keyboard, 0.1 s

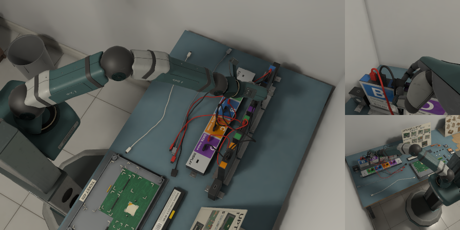R 239 1286 740, 36 75 55, 84 0 -55, 9, tips 18 30 107, 18 63 108, 6 45 63. Base. Camera 1431, -7 89 45, 100 7 0

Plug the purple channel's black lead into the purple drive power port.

> a3 r7 s6 e1 x9
